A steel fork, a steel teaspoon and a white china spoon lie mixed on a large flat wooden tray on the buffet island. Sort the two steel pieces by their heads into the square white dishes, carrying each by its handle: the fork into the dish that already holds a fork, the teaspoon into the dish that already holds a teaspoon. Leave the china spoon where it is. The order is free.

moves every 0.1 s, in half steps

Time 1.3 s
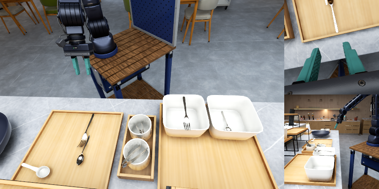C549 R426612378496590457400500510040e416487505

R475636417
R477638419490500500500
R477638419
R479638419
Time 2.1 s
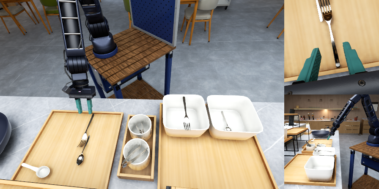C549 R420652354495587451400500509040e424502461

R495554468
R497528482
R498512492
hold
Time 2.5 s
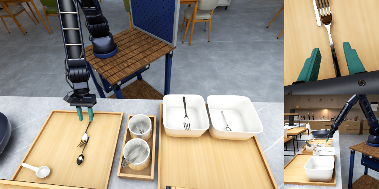C549 R420658350495587451400500509040e425507454

hold
hold
R500514492500500500493
R500530486500498500489
R501540480
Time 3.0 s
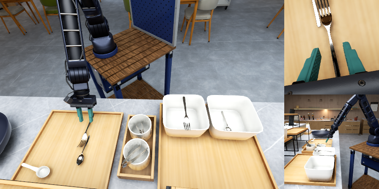C549 R420660349495587451400500509039e425508452

R499542478500500500487
R499536480500500500500
R499530484
R500520490
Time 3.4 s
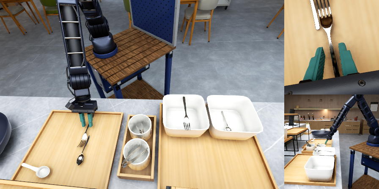C549 R420666346496587451400500509026e426512446

hold
hold
R500500500500500500474
R500500500
hold
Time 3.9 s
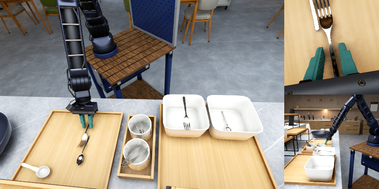C549 R420667345496587451400500509026e427513445

hold
hold
hold
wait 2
R500482492500500500507
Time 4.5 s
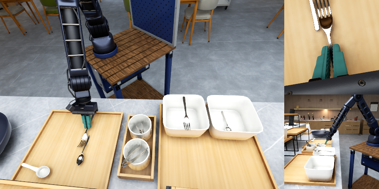C549 R420667345496587451400500509007e427513445

R501462482
R509436462
R518416441
R533404421500500500507
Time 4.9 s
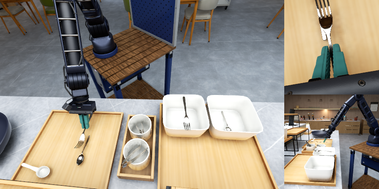C549 R421659340496587451400500509007e424511447

R549398408
R571396414
R590398429
R610404452500500500500
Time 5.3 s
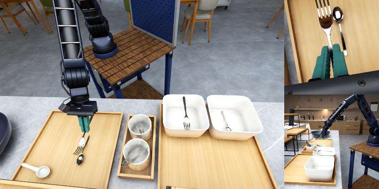C549 R432643327496587451400500509007e422510449

R625412474502498500500
R638424495504498500500
R642434511508498500500e555490526
R647444523510500500500
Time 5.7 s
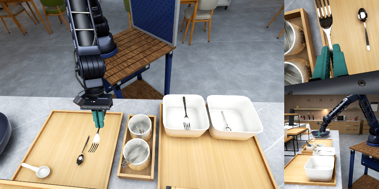C549 R452632326496588454400500508007e429508453

R649452531512500498500
R651462541516500497500
R652470545520500497500
R652478553524500497500e546512498
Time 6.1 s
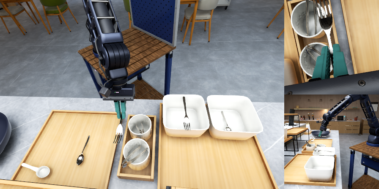C549 R474626332497592461400500508007e437508455

R652484555528500497500e546516490
R652488559532500497500e547522484
R652492563536498497500e547530474
R652494565542498497500e547538464
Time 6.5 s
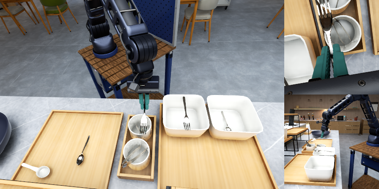C549 R497624341498597477400500508007e444510454

R650494567546498494500e546546454
R640496565548500494500
R628496562548500494500
R604496550542500497500
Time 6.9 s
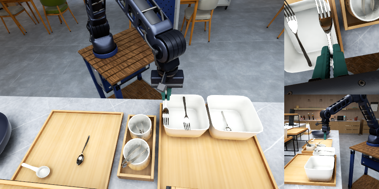C549 R518624351500600501400500508007e451517447

R577498537532500497500
R547498522520500497500
R524498511
hold
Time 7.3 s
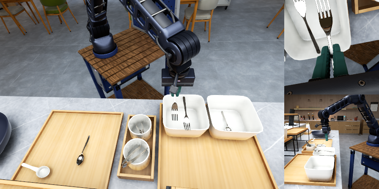C549 R526623355501599512400500508007e454523442

hold
hold
hold
R500518500
R500538500
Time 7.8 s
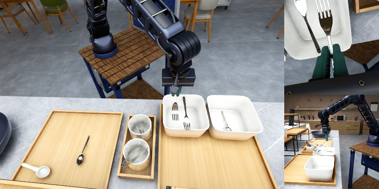C549 R526624355501599512400500508007e454523442

R500570500e513520484
R502592502e517528479
R502608502e521534473
R502612502e519538469
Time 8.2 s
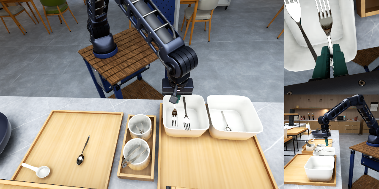C549 R526638355501599512400500508007e456527439

R500600502e517534473
R500582500
R500564502
R500548500
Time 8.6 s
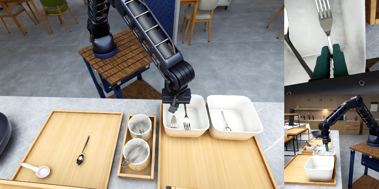C549 R526650355501599512400500508007e458531435

R500532500
R500520500500500500513
hold
hold
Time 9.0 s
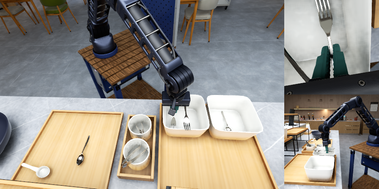C549 R527654355501599512400500508007e459533434

hold
hold
hold
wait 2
R500480500
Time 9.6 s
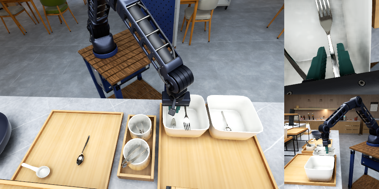C549 R527654355501599512400500508020e459533434

R500458500
R500422500
R498394500
R490372498496500500500e482448545
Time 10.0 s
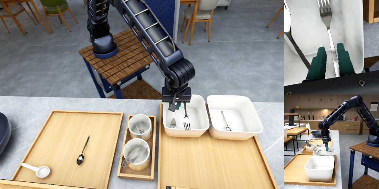C549 R526645355501599512400500508020e457530436

R476366495490500502503
R438390490482500503500
R399424483476500503506
R365460479472500503500
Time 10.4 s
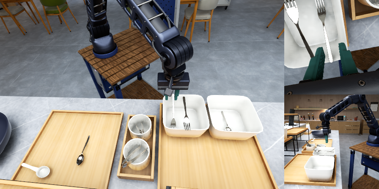C549 R520628354500600505400500508026e452520445

R349484477470500503503
R345500477466500503500e440438562
R341506475464502505503e446444562
R341508475462502505500e452448562
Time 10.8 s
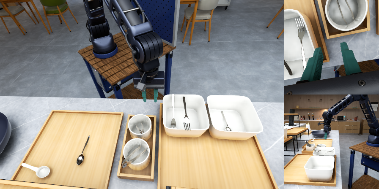C549 R497626350499599488400500508032e442510454

R339506475462502505503e452454558
R341506477462500503500e454458554
R341506475464500503500e458464549
R341508477466500503500
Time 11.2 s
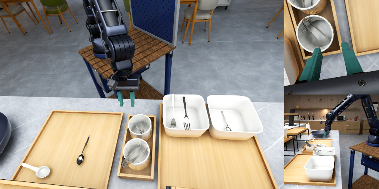C549 R473627346497595469400500509035e435504462

R341510475468500503504
R343518473470502503500
R347530467474502503500
R359548461482500503500
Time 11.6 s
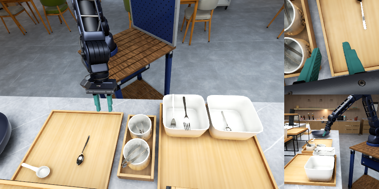C549 R449630342496589454400500509039e429501465

R368566454488500502500
R384588448
R402602443
R424610441
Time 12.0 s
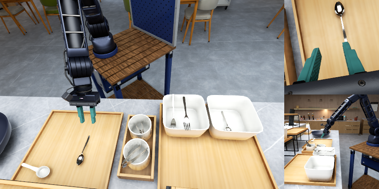C549 R431641334495586450400500509039e423506455

R444608444
R464592453
R477570465e506546442
R489542478
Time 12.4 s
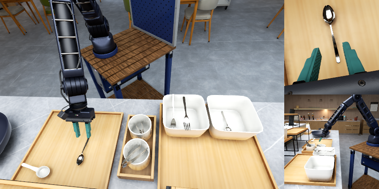C549 R424656326495586450400500509039e421514442

hold
hold
R500502500
hold
